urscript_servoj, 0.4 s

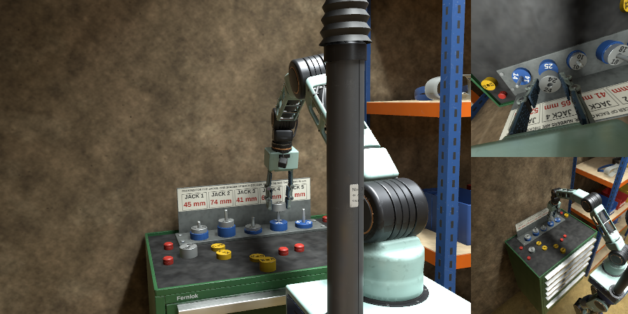R joints -7 41 -15 73 14 55 -10, 680 -27 101, 20 0 -98, 2 100 1, 49. Torso joints 421. Base. Camera -647 432 440, 96 -23 -13, -24 -97 -3
servoj([-0.1150, 0.7239, -0.2680, 1.2823, 0.2373, 0.9591, -0.1707])
rq_move(164)
set_torso([0.421])
set_base([0.000, 0.000, 0.0000])

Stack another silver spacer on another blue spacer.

servoj([-0.1102, 0.7661, -0.2537, 1.3205, 0.2464, 0.8782, -0.1787])
rq_move(140)
set_base([0.000, 0.000, 0.0001])
